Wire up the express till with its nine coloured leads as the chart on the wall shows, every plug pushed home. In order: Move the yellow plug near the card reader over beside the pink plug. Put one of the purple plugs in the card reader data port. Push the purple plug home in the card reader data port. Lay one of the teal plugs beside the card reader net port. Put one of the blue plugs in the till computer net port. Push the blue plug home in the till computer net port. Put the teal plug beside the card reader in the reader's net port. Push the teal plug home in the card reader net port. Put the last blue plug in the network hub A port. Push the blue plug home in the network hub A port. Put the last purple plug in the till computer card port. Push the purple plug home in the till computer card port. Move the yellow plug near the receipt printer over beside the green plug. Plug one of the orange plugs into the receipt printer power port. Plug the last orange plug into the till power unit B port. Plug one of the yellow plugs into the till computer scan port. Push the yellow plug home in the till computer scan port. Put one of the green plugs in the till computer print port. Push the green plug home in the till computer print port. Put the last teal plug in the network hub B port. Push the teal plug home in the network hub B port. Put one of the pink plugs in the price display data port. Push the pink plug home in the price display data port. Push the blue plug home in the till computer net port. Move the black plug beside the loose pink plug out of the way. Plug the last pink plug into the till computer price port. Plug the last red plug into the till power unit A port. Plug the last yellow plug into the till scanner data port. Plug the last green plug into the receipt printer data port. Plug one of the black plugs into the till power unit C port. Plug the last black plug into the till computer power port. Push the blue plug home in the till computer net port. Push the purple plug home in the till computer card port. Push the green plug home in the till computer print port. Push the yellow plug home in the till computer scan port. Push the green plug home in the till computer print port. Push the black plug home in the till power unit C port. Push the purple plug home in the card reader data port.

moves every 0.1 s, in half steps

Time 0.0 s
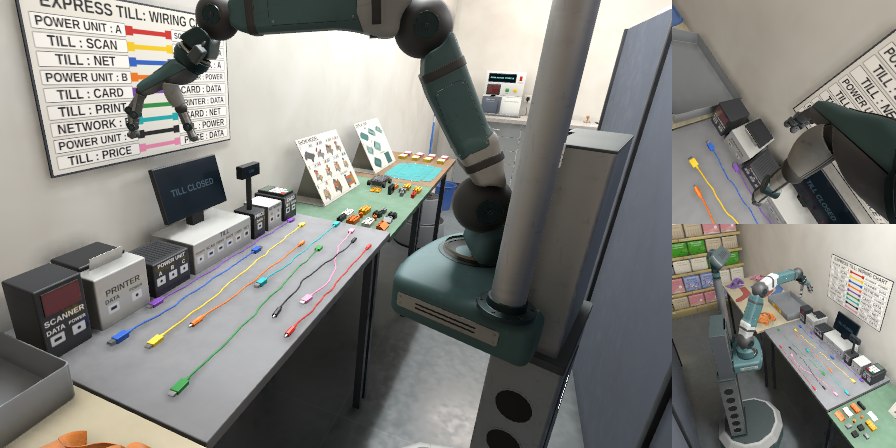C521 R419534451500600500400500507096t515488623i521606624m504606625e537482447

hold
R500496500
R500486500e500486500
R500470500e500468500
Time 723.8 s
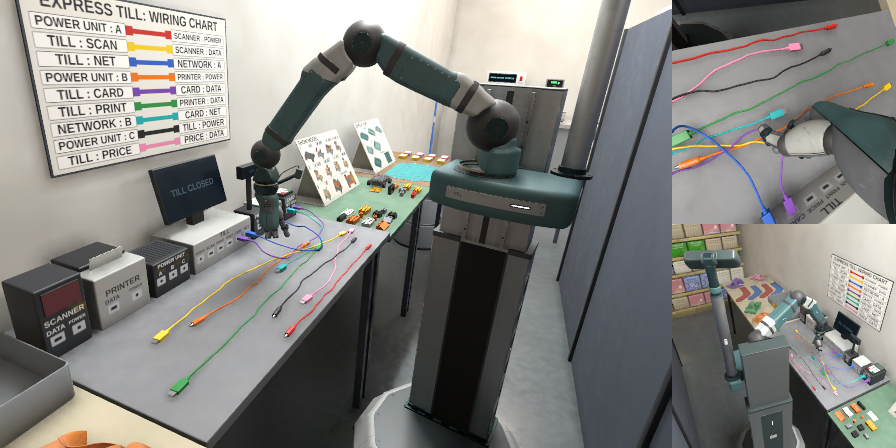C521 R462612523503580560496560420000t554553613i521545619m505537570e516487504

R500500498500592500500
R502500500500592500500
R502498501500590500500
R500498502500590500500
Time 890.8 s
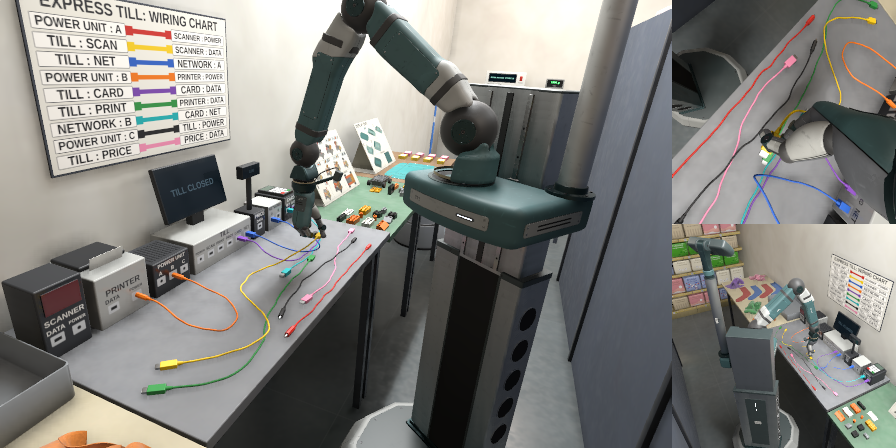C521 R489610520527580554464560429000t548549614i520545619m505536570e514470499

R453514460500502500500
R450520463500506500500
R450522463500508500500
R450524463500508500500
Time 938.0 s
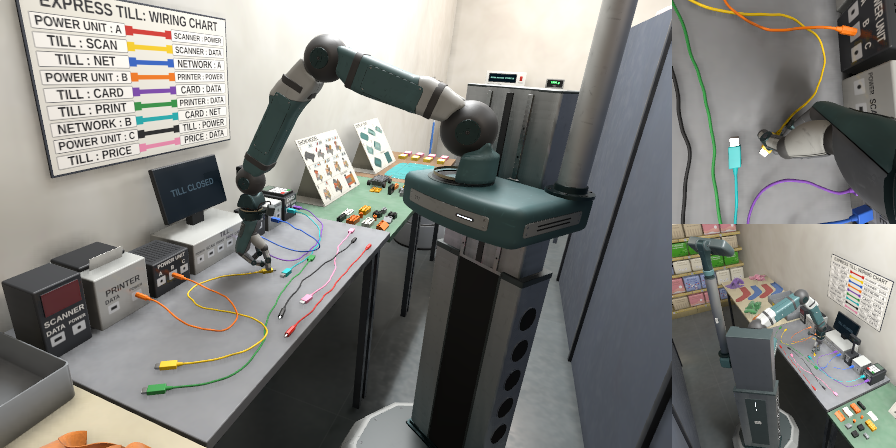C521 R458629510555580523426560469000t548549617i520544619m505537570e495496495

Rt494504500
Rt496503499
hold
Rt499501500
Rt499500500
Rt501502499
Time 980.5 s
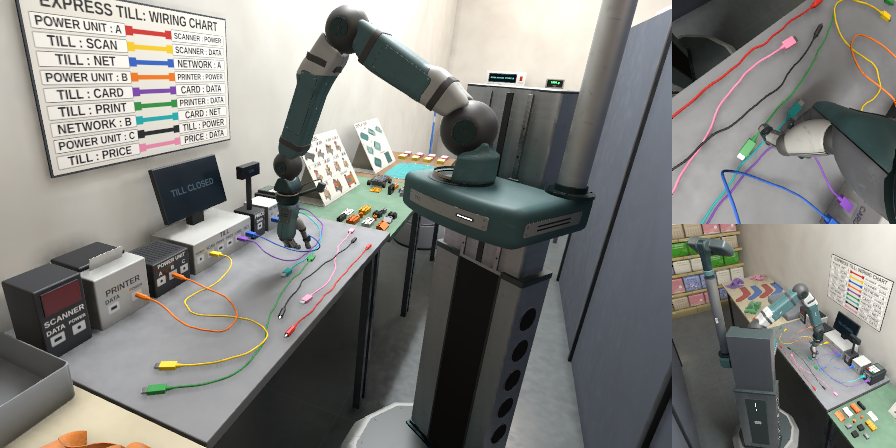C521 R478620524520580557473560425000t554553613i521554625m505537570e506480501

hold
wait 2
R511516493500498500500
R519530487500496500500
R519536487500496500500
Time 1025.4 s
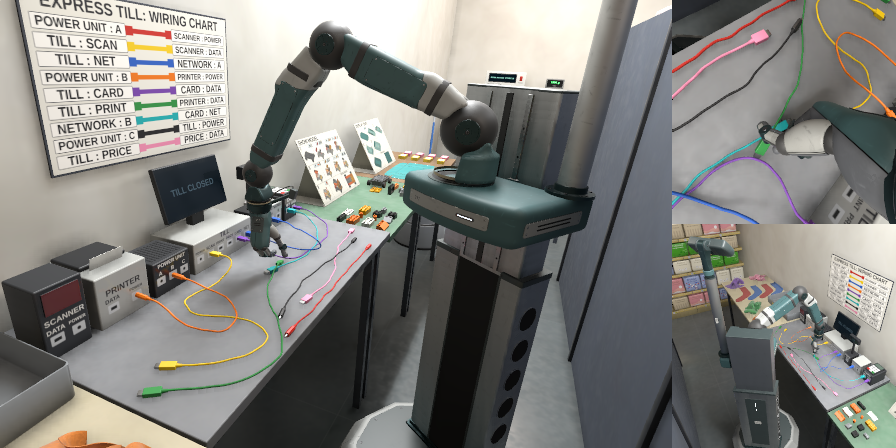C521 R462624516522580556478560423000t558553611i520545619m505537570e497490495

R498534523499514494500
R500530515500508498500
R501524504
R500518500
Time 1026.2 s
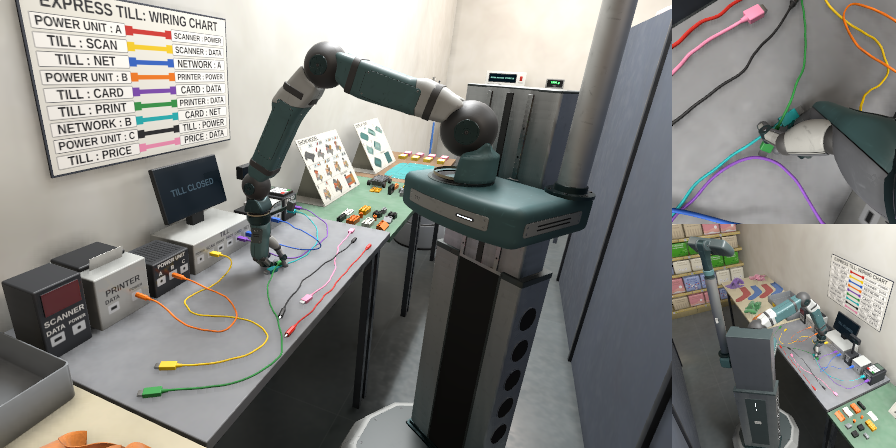C521 R462633519528580554474560425000t558553611i520544619m505537570e495499498

Ri500501501
Ri501502501
Rt500499500
R500500502500500498500i501503501
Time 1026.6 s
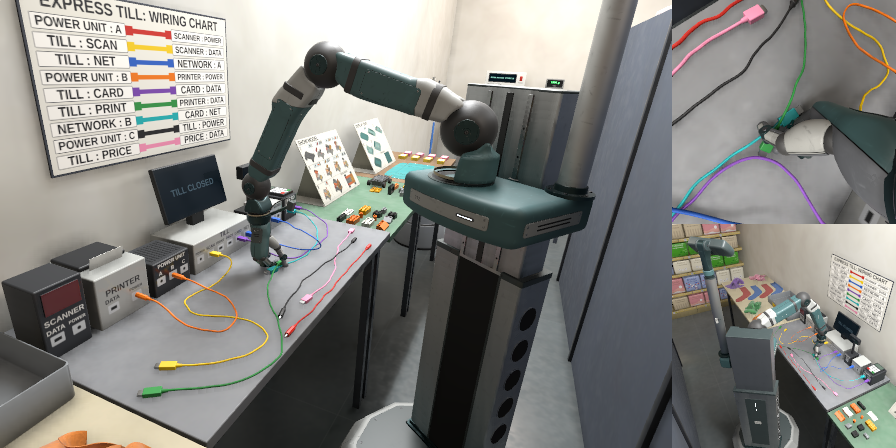C521 R462633519528580554474560425000t558553611i521545619m505537570e495499498

hold
R500502502499500496500i500503501
hold
R500502500500500498500i500502501
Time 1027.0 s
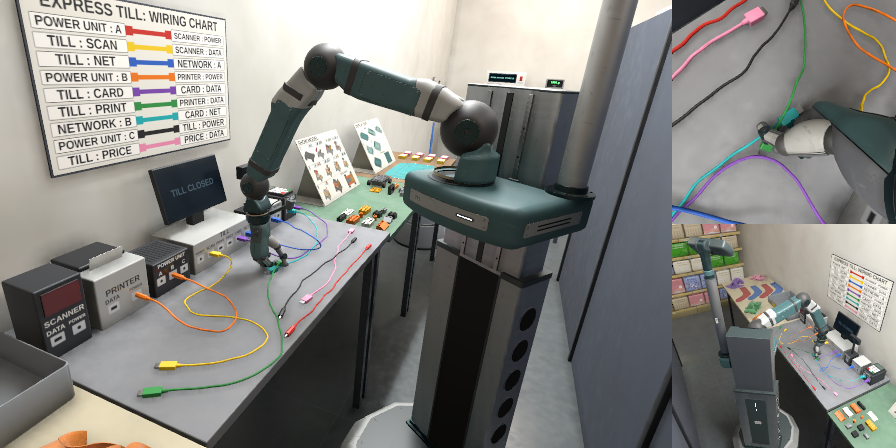C521 R462633520530579553475560424000t558552611i521546619m505537570e495500498

R500502500500500498500t500501500i500501501
R500502502499500496500i500500501
R500500502499500496500i500499500
Rt500499500
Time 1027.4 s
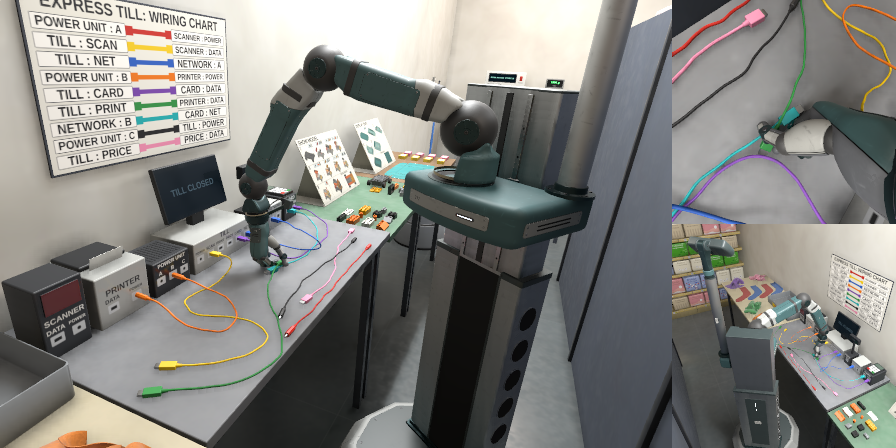C521 R462633520531579552476560424000t558553611i521545620m505537570e494501499

hold
hold
Rt498500501i500501500
Rt493500502
hold
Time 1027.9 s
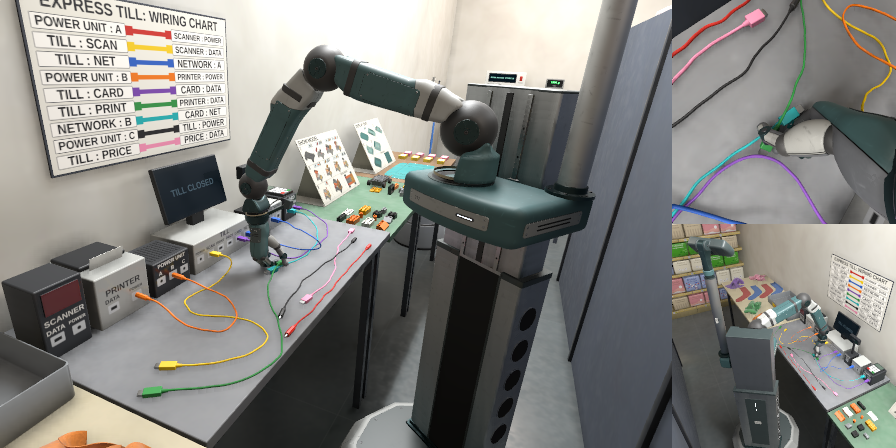C521 R462633520532579552476560424000t556552612i521545619m505537570e494501499

Rt493500502
Rt493499503
Rt493498503
Rt493498503
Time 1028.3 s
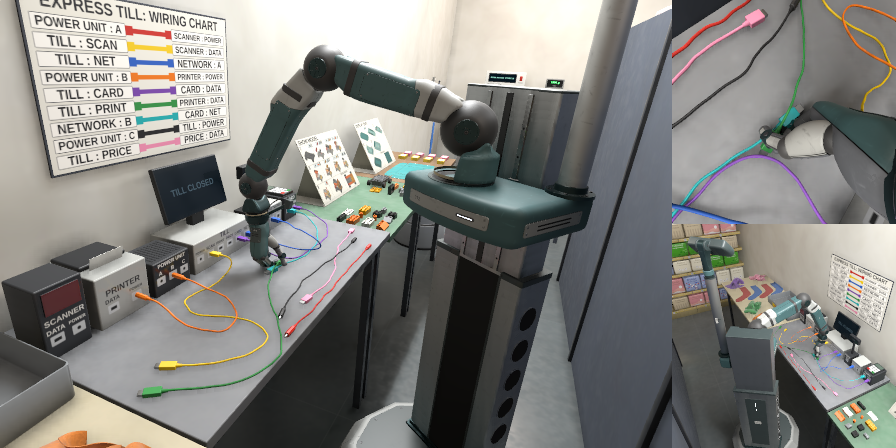C521 R462633520532579552476560424000t551551613i521545619m505537570e494501499

R500502500t493497503i499499500
Rt493496503
Ri500499500
hold
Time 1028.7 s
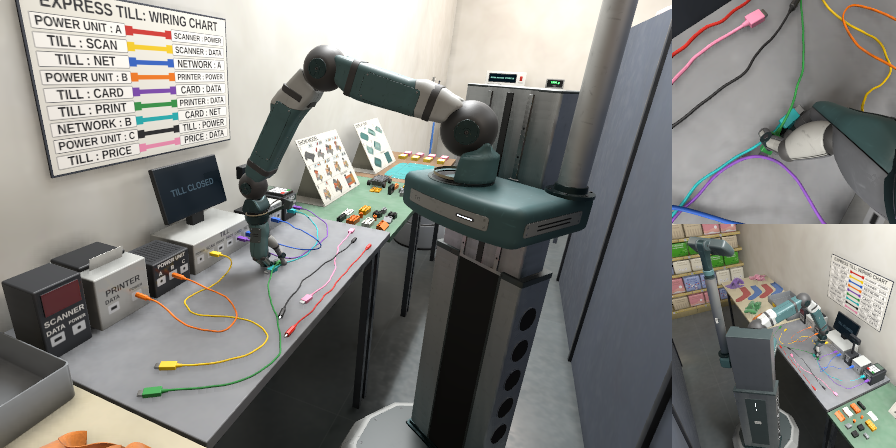C521 R462633520532579552476560424000t550549614i520544619m505537570e494501499

hold
hold
hold
hold
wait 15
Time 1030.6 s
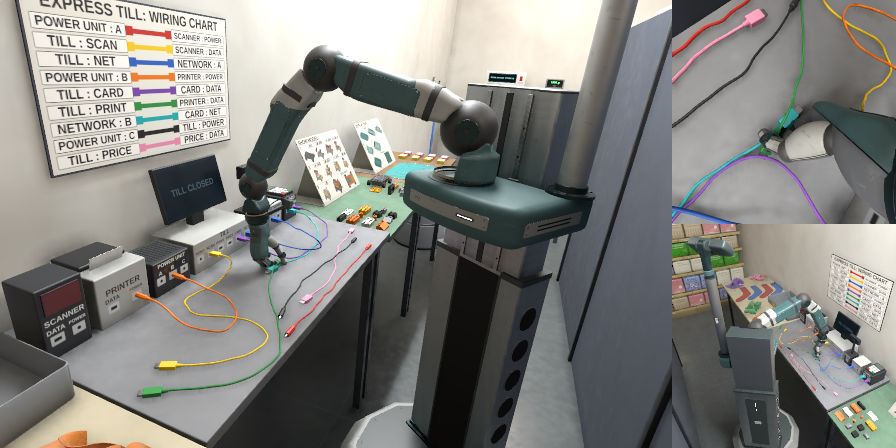C521 R462633520532579552476560424000t550548615i520544619m505537570e494501499

R499496496
R496492493
R496486491
R498480490
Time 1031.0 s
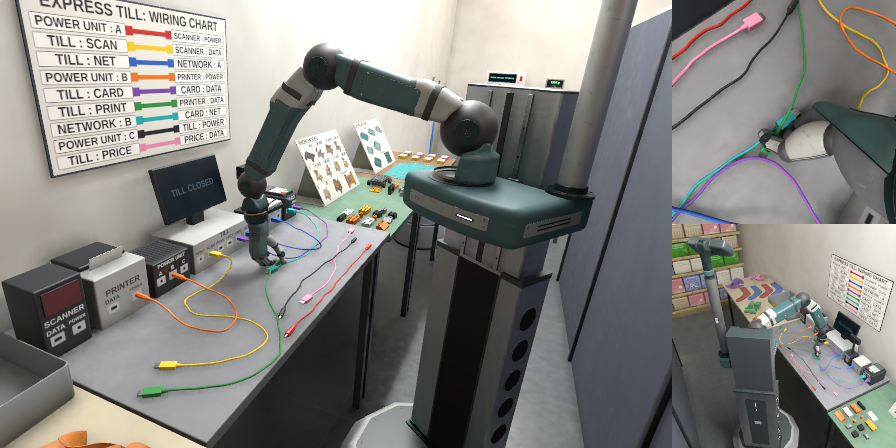C521 R462632519532579552476560424000t550548615i520544620m505537570e495500498

R500476490
R500476492
R501486496
hold
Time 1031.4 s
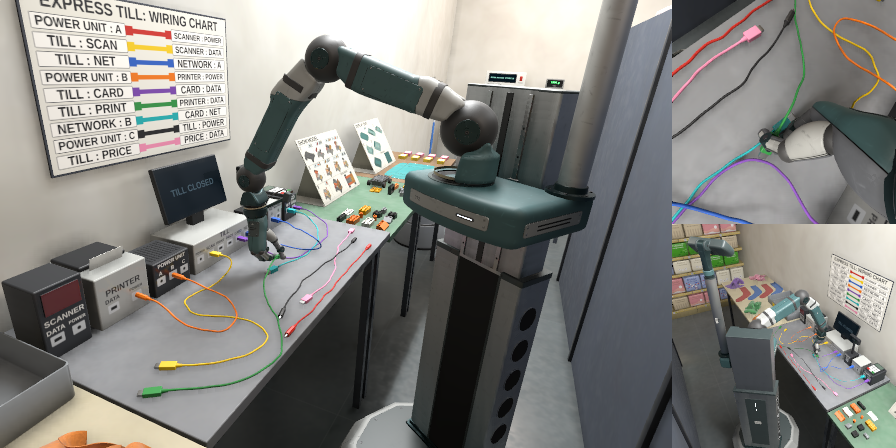C521 R462628517531579553476560424000t550548615i520544620m505537570e495496496

hold
hold
hold
R499502494502512500500
R495504489502522501500
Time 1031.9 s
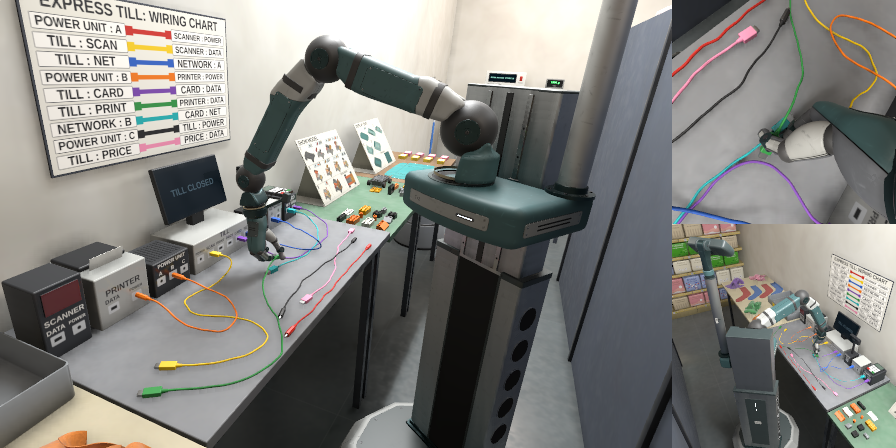C521 R461628516535579551472561426000t550548615i520544620m505537570e495496496

R492506485504526501500
R494506485504528501500
R495506487504530501500
R495506489502526501500
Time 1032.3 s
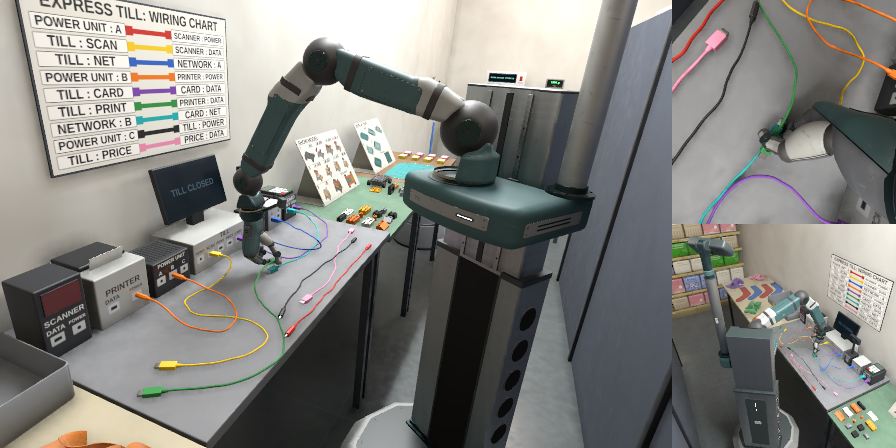C521 R460629513544578545457562435000t550548615i520544620m505537570e494497495

R498508490502518501500
R499510494500510502500
hold
hold
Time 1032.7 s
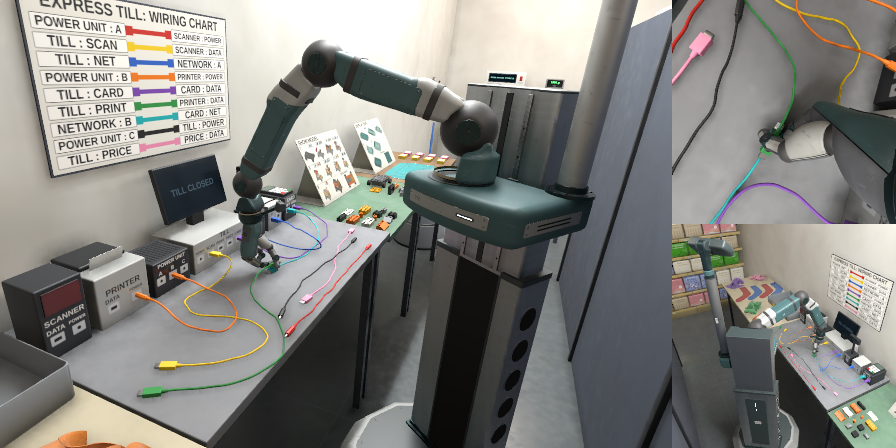C521 R460630512546577543452563438000t550547615i520544619m505537570e494499494

R500500502500500500500
hold
hold
R500504500
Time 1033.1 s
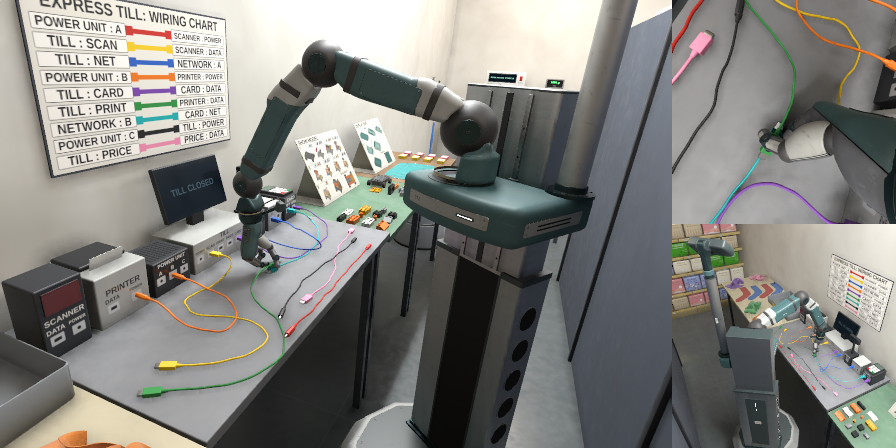C521 R460631512547577543452563439000t550547615i520544619m505537570e494499494

R500506500t496500501
R500508500
R500508500i500502501
R500510500
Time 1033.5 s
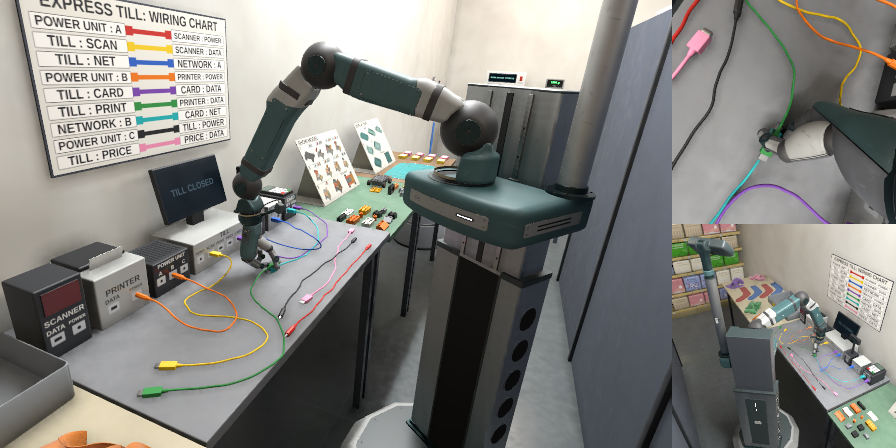C521 R460632512546577543452563439000t551547614i520542618m505537570e493500494

R502510500t496500502
R504512499
R502512501
hold
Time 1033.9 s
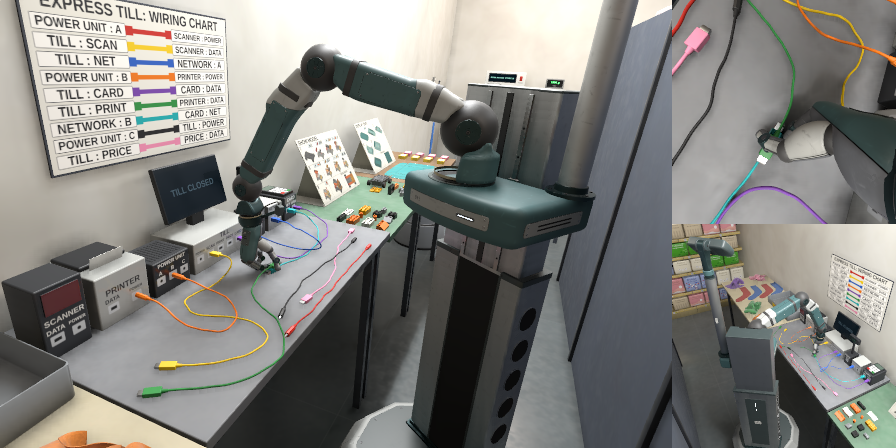C521 R460633512547577543452563438000t552545615i520542618m505537570e493501495

hold
R502506500
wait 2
R502500500
R502494500
R500488500i500499500
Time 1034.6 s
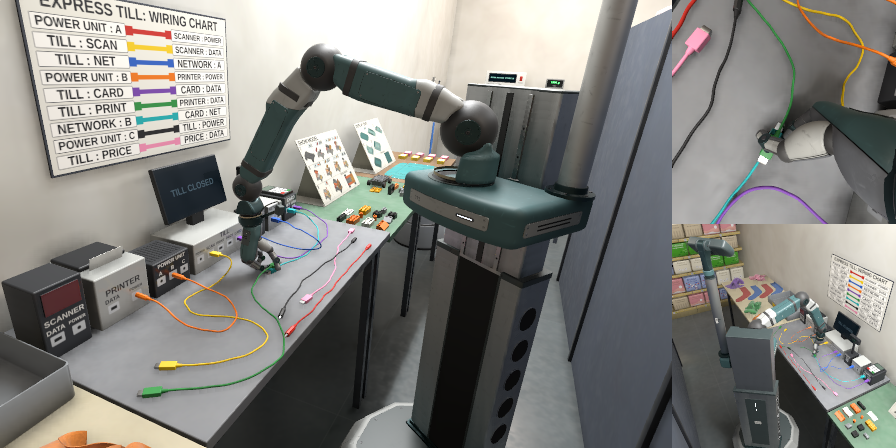C521 R460632512547577543452563438000t551545616i520546620m505537570e493500495

R500486500i500497498
R502486500t497502500i500495497
R500486500t497503500
hold
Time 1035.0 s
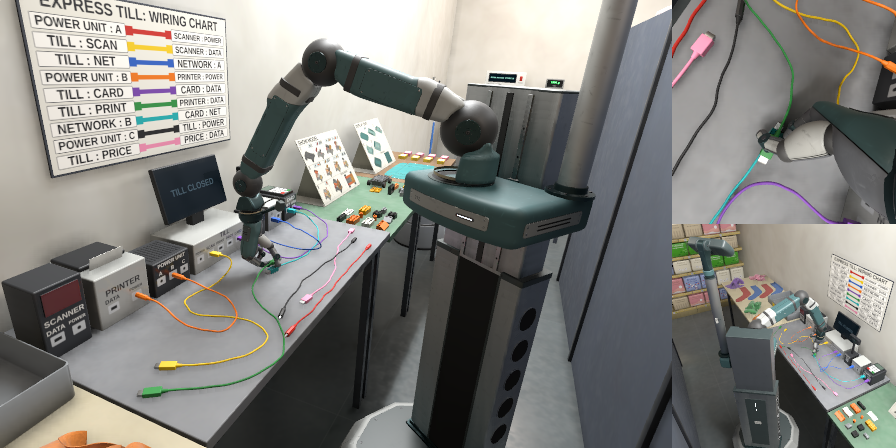C521 R460629512546577543452563438000t551545616i520545620m505537570e494498494

hold
hold
R500488502501488504500
R499476504500476510500
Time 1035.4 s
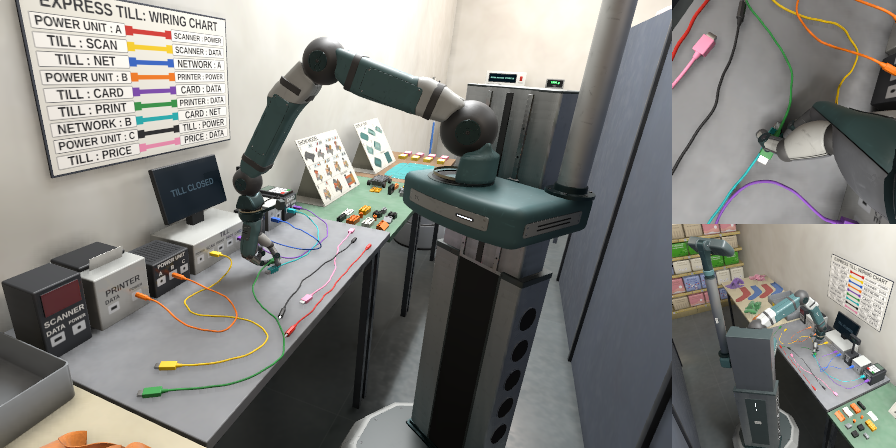C521 R460629512546578543453563438000t551546615i520545620m505537570e495496494

R499472504501466512500
R497474505502458510500
R495480503501452506500
R492486502500450502500
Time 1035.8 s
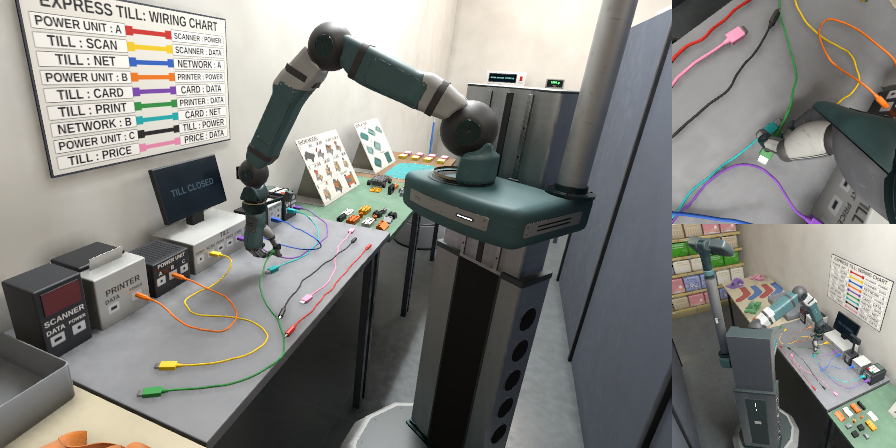C521 R458623514523580556470560426000t552546615i520545620m505537570e497489493

R494490501500452500500
R492492502500452500500
R492492502500450500500
R490492500500450500500
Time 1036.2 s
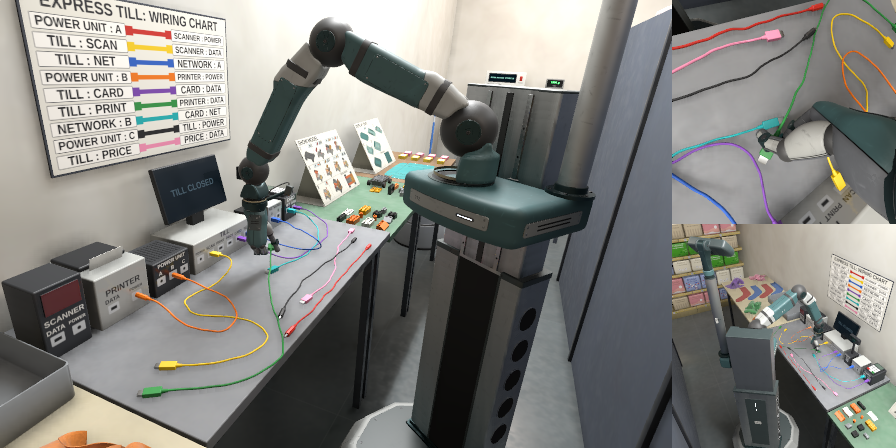C521 R456621514504580560495560420000t552546615i520545620m505537570e498488492

R487494499500452500500
R485496498500452498500
R482498494500450500500
R478500493500450500500
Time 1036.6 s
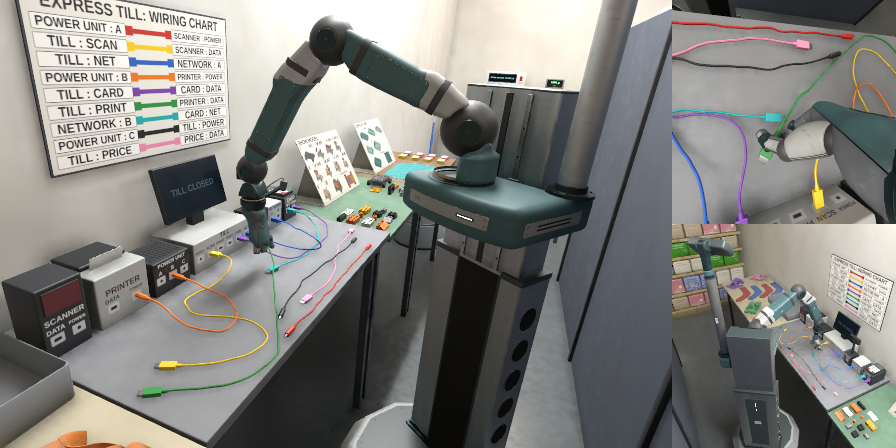C521 R452620513480580556528560425000t552546615i520545620m505537570e498487491

R476500494500452500500
R474500494500452500500
R472500495500452502500
R464500497500454502500
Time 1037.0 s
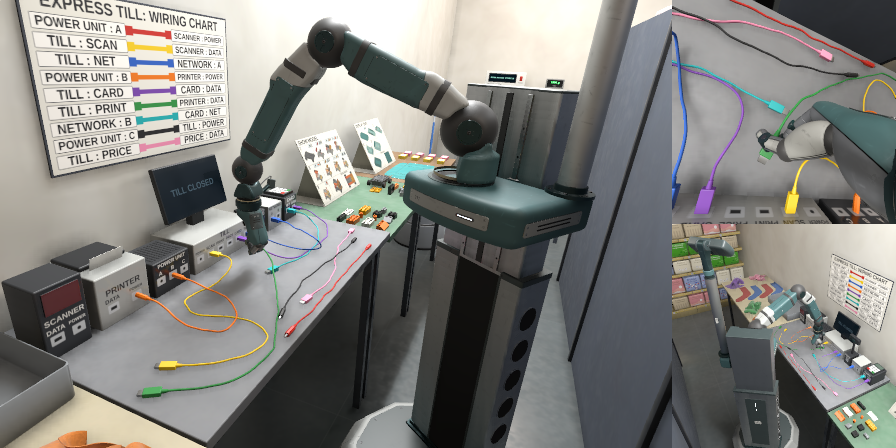C521 R445620512460580545552560440000t552546615i520545619m505537570e497488490

R453500501501462504500
R444502506501470506500
R449512509501480506500
R459522508501488504500
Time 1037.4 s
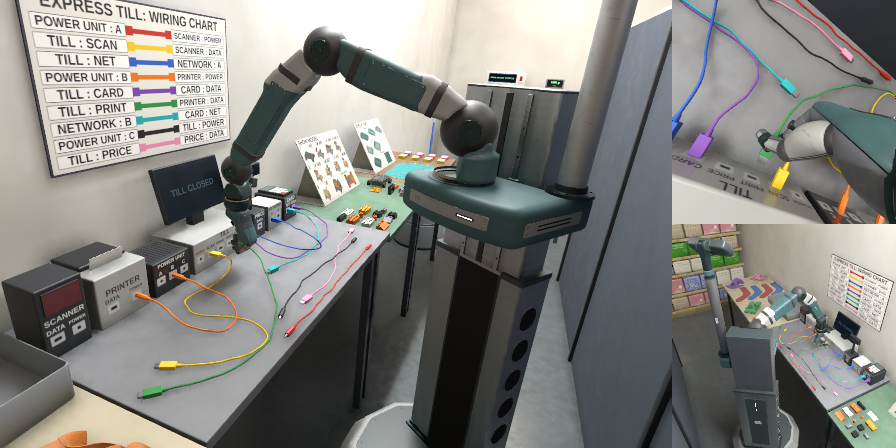C521 R434621512449578536563562454000t552546615i520545619m505537570e494493490

R471528507
R481528507
R491518504
hold
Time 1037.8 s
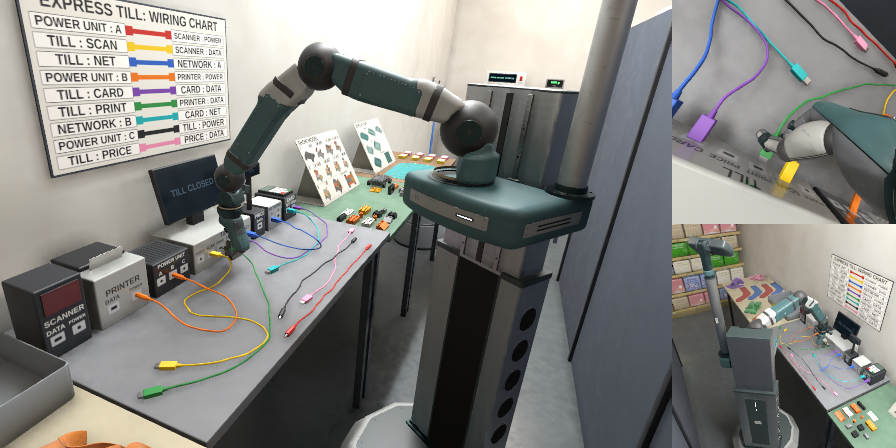C521 R430627514448578535564563455000t552546615i520545619m505537570e492500491

hold
hold
hold
R510488498500498500500
R521474493
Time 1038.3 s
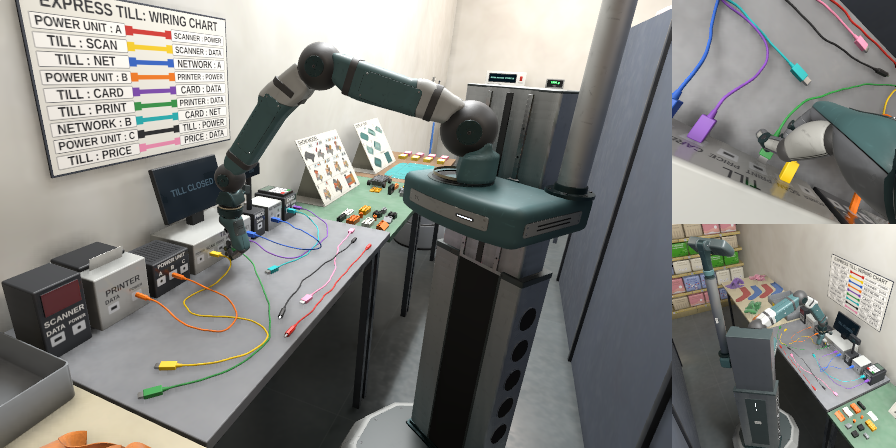C521 R430626514447578535564563456000t552546615i520545619m505537570e492499490

R530472488500506500500
R535480485500516498500
R543488481499526496500
R548494478499534494500
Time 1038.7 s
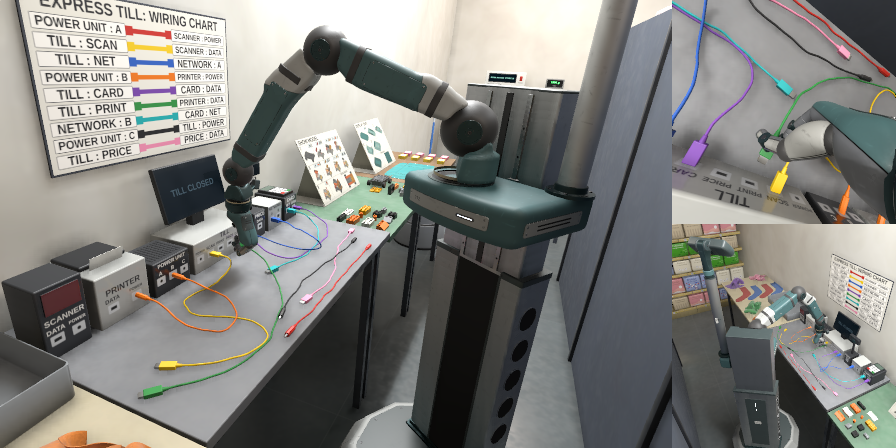C521 R437621511450578538561563451000t552546615i520545619m505537570e495491489

R542498479499540494500
R528500481499542496500
R513504484500542498500
R504504484500542500500
